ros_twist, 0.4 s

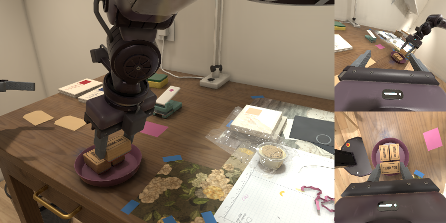R 390 -183 823, 8 39 -92, 98 -20 0, 53. L 380 111 885, 52 -85 -7, -78 -51 36, 110. Camera 93 -513 1107, 73 51 -45, 56 -83 -3

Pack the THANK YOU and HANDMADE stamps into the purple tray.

right_twist: {linear: {x: 0.000, y: 0.001, z: -0.041}, angular: {x: 0.00, y: 0.00, z: 0.00}}
right_gripper: {position: 0.043}
left_twist: {linear: {x: 0.000, y: 0.000, z: 0.000}, angular: {x: 0.00, y: 0.00, z: 0.00}}
left_gripper: {position: 0.110}
